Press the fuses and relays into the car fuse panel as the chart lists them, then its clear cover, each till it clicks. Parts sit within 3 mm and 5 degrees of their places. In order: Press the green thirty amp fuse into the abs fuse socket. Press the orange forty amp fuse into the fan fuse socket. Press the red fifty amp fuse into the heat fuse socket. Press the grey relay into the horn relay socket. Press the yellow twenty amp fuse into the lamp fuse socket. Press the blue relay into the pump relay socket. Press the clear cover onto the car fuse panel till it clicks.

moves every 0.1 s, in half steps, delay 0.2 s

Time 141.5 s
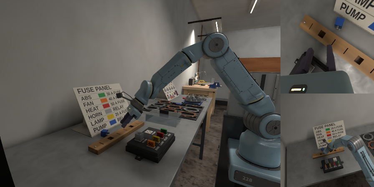C509 R474561408439578489483500599038e571474398

R435528534500550488500
R447532525501544491500
R466536516501528496500
R485528509501516498500
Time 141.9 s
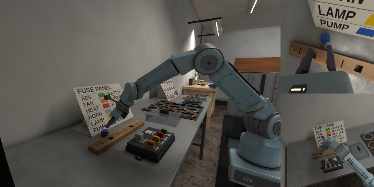C509 R462565414444583507515501599038e560486383

R495518504
R500508500
hold
hold
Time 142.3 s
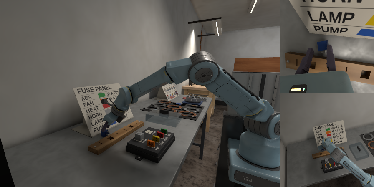C509 R458570416447584514525500597038e554495378

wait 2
R493506503
R489512505499502497500
R489522505
R493528503500502500500
